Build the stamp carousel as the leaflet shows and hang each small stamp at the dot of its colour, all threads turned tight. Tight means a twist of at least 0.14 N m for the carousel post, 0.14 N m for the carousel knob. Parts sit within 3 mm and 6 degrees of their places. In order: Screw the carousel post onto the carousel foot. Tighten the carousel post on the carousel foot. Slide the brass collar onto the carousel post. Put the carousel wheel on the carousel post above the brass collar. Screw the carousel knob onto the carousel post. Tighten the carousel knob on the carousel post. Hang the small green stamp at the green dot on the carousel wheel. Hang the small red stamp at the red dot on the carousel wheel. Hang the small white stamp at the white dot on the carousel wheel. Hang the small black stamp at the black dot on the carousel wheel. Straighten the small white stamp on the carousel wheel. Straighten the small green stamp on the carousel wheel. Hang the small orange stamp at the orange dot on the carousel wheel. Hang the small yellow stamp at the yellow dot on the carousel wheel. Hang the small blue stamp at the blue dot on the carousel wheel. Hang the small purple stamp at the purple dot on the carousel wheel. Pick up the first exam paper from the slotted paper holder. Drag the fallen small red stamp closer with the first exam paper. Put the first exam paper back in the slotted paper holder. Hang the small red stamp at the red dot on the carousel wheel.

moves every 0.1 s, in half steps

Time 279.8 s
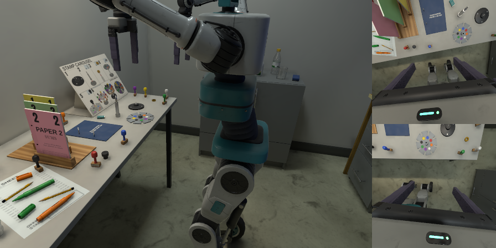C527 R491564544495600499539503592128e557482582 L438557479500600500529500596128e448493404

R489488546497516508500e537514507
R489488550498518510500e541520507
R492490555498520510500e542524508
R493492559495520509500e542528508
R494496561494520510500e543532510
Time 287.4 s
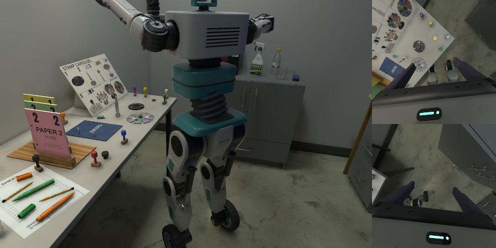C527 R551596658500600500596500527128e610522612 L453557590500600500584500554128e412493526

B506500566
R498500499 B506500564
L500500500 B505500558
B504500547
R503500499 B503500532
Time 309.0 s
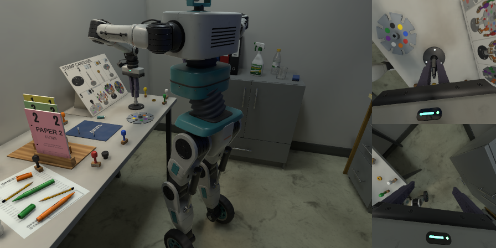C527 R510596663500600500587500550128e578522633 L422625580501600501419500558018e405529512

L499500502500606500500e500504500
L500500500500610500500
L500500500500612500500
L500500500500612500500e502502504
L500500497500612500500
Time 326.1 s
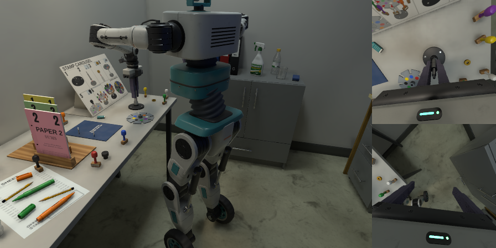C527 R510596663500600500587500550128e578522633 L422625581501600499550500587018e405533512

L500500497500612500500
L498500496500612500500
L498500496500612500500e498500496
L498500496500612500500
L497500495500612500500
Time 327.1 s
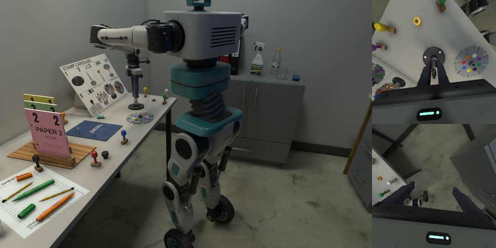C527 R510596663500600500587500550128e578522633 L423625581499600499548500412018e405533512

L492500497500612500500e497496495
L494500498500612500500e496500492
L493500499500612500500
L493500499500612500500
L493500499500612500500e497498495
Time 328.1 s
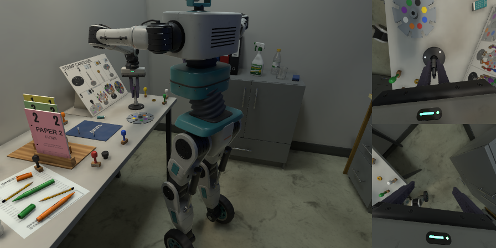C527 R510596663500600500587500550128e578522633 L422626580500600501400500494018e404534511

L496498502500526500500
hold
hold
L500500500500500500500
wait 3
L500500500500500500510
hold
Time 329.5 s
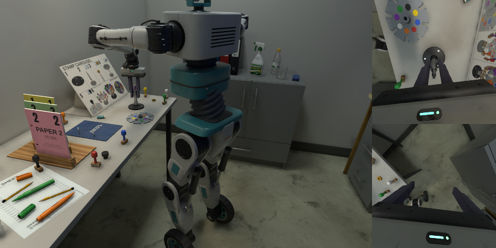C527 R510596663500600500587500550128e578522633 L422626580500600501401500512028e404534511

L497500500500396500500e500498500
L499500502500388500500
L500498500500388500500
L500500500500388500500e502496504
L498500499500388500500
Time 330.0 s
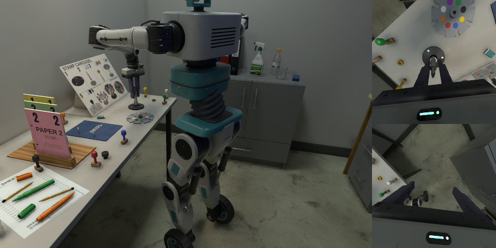C527 R510596663500600500587500550128e579523633 L422626581499600501444500417028e404534511

L500500500500388500500
L501500498500388500500e502498504
L500500500500388500500
L500500500500388500500
L500500500500390500500e502500501
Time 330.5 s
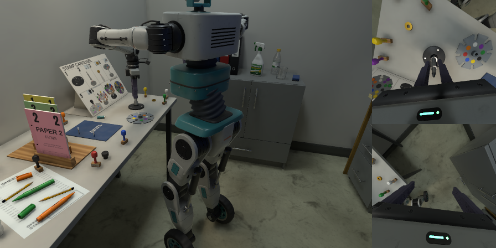C527 R510596663500600500587500550128e579523633 L422625580499600500535500406028e405534512

L500500500500422500500
L500500500500468500500
hold
L500500500500500500500
hold
L500500500500500500480
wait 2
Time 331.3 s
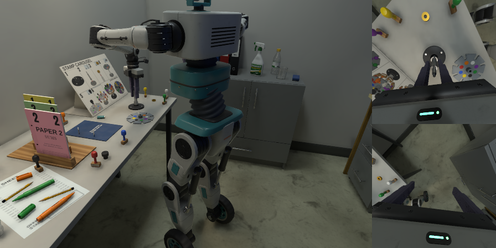C527 R510596663500600500587500550128e578522633 L422625580499600499573500432028e405534512

hold
hold
L499500502
L499500502500502500500
L499500502500532500500
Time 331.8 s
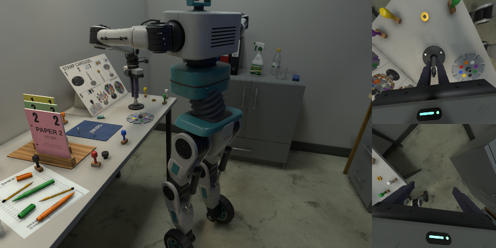C527 R510596663500600500587500550128e578522633 L422625580499600499570500429018e405534512

L499500502500576500500
L499500502500602500500e498496496
L500500500500608500500
L500500500500610500500
L500500500500610500500e498496496
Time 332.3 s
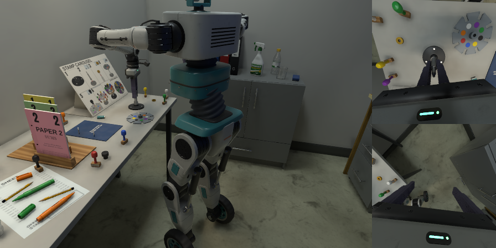C527 R510596663500600500587500550128e578522633 L422626581499600500482500402018e405535511

L501500498500610500500
L501500498500610500500
L500500497500608500500e496498492
L501500496500608500500
L499500494500610500500
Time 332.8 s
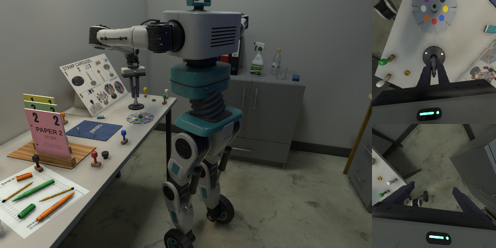C527 R510596663500600500587500550128e578522633 L422626581500600501407500464018e404534511

L498500496500610500500e498498499
L497500498500578500500
L497500498500534500500
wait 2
L497500498500500500510
hold
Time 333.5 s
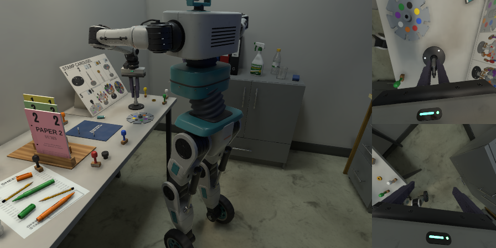C527 R510596663500600500587500550128e578522633 L422626581500600501400500508018e404534511

hold
hold
hold
hold
hold
hold
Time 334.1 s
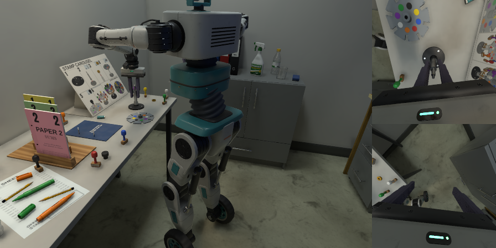C527 R510596663500600500587500550128e578522633 L422626580500600501400500508028e404534511

R473506476500500500460 L500466500498500499500
R443510453500500500460 L500430500497500500500
R422514434500500500460 L498406499
R410516424500500500460 L497400495e494446488
R403518419500498500460 L488408480498494499500e490444474
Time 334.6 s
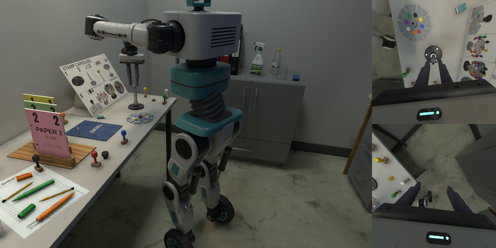C527 R492600647501600500586499550088e567522636 L421604580500600501400500508028e403525509

R402518418499498502460 L476426459498488499500
R400518417499500502460e405494504 L462448435500480500500
R402520418500500500460e400496498 L450470415500472500500
R403520419502498501472e396500490 L440496402498466499500
R405528420 L436518397498462499500
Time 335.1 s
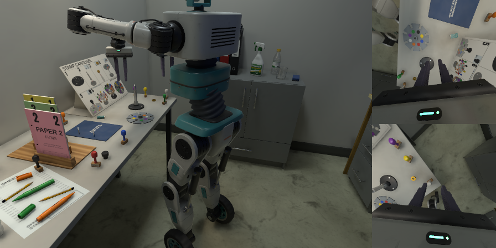C527 R465605625501600501586499551048e540521636 L409596558500600501401500483028e396517488

R408542423499500502500 L438538398498462499500
R416556429 L442550402498462499500e491522404
R434570445 L443558404497464500500e499520408
R456580463 L446556410499468502500e505520420
R476576481 L457546428500480500500
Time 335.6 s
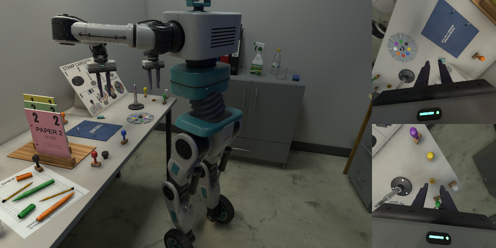C527 R448621610501600500586499551040e516530628 L394608534500600500411500454028e394523461

R489560494500498503500 L469534448500490500500
R498534499 L484520472
R502510501
hold
hold
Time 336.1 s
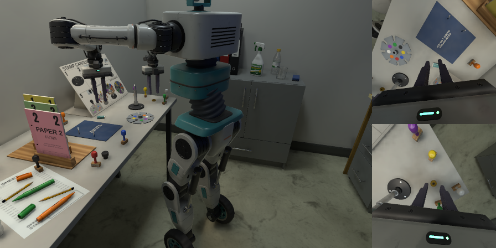C527 R446629609500600500586500552040e514534627 L390613528500600500413500450028e395525455

hold
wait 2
R498516499
R500534497
R500546497
R498546499
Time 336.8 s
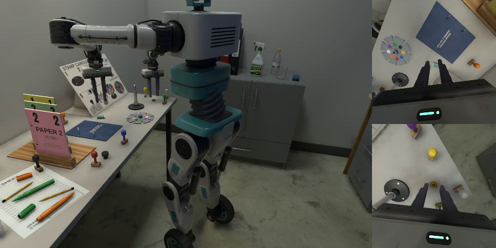C527 R446635609500600500586500552040e513538626 L390613528500600500413500450028e395525455

R501538498
R500526500
R500512500
R500504500500500500474
R500500500
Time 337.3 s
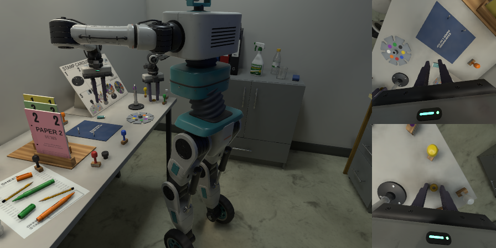C527 R446642609500600500586500552040e512542625 L390613528500600500413500450028e395525455

hold
hold
hold
hold
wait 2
R500464500
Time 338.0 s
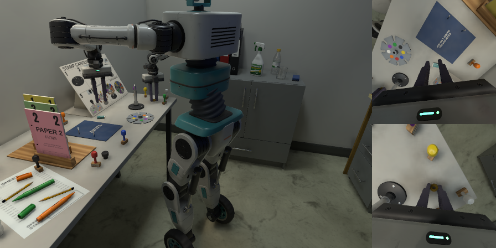C527 R446641609500600500586500552025e512542625 L390613528500600500413500450028e395525455

R500428500
R498400499
R498388496
R490382487
R481386475e485438490
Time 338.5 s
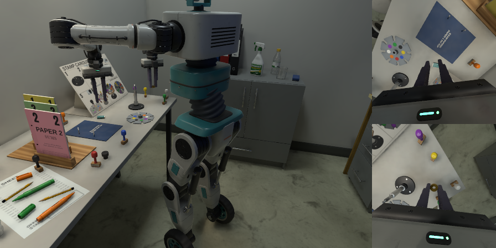C527 R446618608499600500586500552025e515528628 L390613528500600500413500450028e395525455

R467394461
R455404450
R450424441
R444446436
R442474434
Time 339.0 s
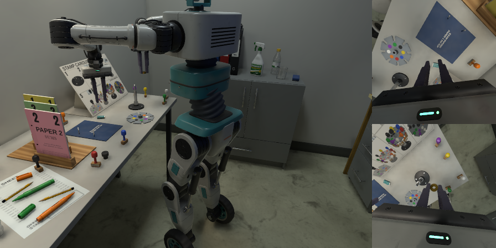C527 R435593595500600500586500552025e504516619 L390613528500600500413500450028e395525455

R445500437
R455528447
R467548461
R480554480 L500500500
R491548493
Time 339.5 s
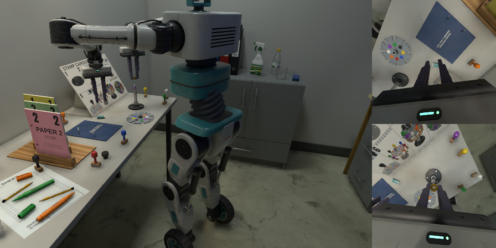C527 R423599581500600500586500552025e492522608 L390613528500600500413500450028e395525455

R498530499
hold
hold
hold
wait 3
R500502500
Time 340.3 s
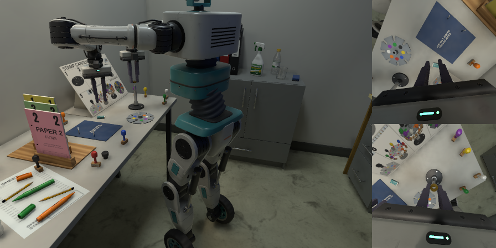C527 R422603581500600500586500552025e492524608 L390613528500600500413500450028e395525455

R501506498
R501510498
R501512498
R500512500
R500512500
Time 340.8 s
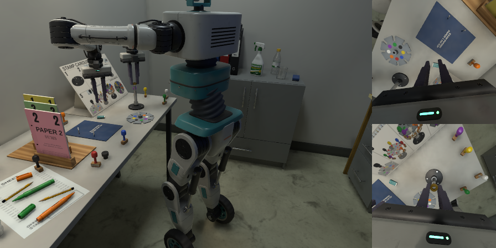C527 R423605580500600500586500552025e492525608 L390613528500600500413500450028e395525455

R500510500
R500510500
R502510501
R502512501
R500512500
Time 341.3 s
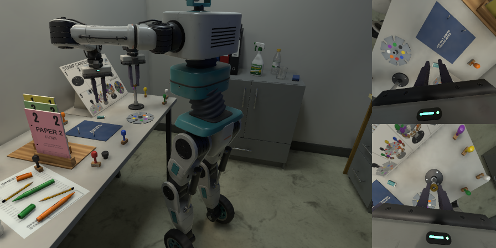C527 R423609580500600500586500552025e492526608 L390613528500600500413500450028e395525455

R500512500
R500510500
R500510500
R500512500
R500512500
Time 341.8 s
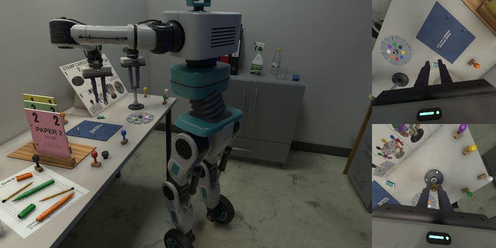C527 R423612580500600500586500552025e491528607 L390613528500600500413500450028e395525455

R500510500
R500510500
R500510500
R500512500
R500510500
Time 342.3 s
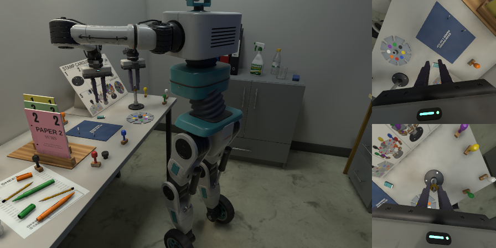C527 R423615580500600500586500552025e491530607 L390613528500600500413500450028e395525455

hold
hold
R500500500500500500511
hold
hold
hold
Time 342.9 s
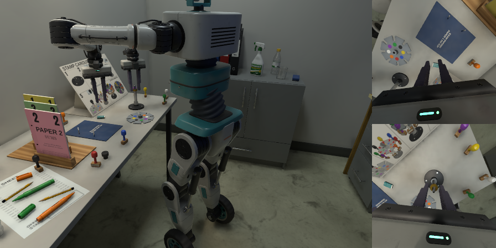C527 R423615581500600500586500552036e491530607 L390613528500600500413500450028e395525455

R500488500 L510498503500498500512
R500460500 L537494511499494502500
R503434502 L568490520499484502500
R511426506 L593486527500468500500
R526430513e523454523 L605486531500454500500e494488546
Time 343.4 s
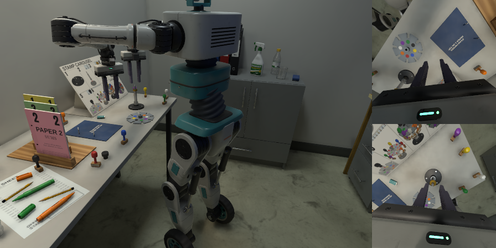C527 R424603581500600500586500552036e493524609 L403611531499600500421500439040e394525459

R546440523e540454536 L609488532500446500500e493488561
R570458537 L607498533500446497500e497496569
R588482546 L599516529500448497500
R596504552 L583534524501456498500
R599526555 L561550520501468498500
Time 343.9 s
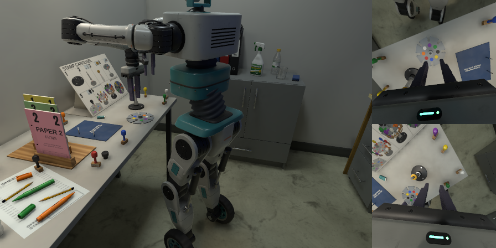C527 R446595593499600500586501552036e511516624 L432614540500600500459500409040e393525477

R599542552 L540558511498480499500
R596550550 L519556505500490500500
R594552548e585518534 L504544501
R593552547e586518527 L498522499
R584546543e579520519
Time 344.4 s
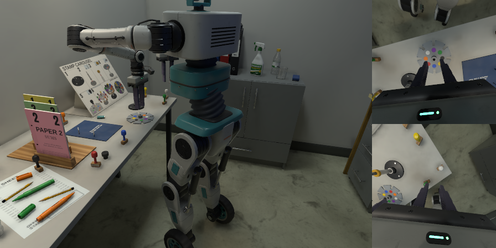C527 R472609606499600500586500552036e536521635 L436625541500600500466500406040e394532484

R562536534e564514512 L500500500
R540522521
R518510509
hold
hold
